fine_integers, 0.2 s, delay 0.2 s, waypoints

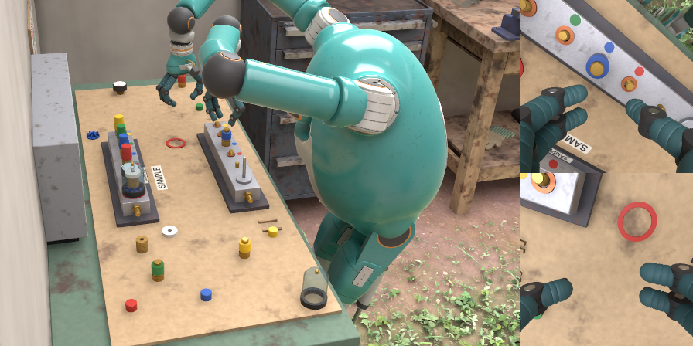R 450 -213 116, 0 -1 -100, 85 53 -1, 54, tips 0 -36 134, 12 34 134, -12 35 134. L 342 -37 154, 0 0 -100, -71 70 0, 33, tips 0 26 145, 12 -24 147, -12 -24 147. Base. Camera 444 1580 973, -11 -85 -52, -99 10 5
45040,-21348,11631,15180,27496,-103,5367,0,-3622,13359,1152,3440,13426,-1152,3469,13432,34230,-3736,15438,-12053,28967,-39,3307,0,2572,14515,1152,-2445,14651,-1151,-2446,14665,0,0,0

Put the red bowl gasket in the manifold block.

46835,-16072,5288,11788,29088,-32,5403,0,-3590,13305,1151,3469,13433,-1152,3523,13404,37674,6595,16203,-15001,27558,-67,3299,0,2497,14550,1152,-2436,14644,-1151,-2434,14687,-47,-17,-2
